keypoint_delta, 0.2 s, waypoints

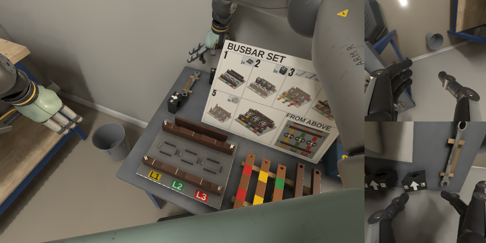R 132 486 629, 1 99 10, -98 -1 21, 66, tips 0 -44 145, 23 100 132, 0 40 146, -23 101 130. L -340 416 302, -9 94 32, -74 -28 62, 54, tips 0 37 145, 23 -35 147, 0 -35 147, -23 -35 147. Base. Head -9 56. Camera 591, 0 83 56, 100 0 0

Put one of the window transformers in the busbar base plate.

R518512495506501498493502489t500498500i500503497m500504500r500502498 L500500500497499502503501497t500500500i500500500m500500500r500500500 B500500500 E501500
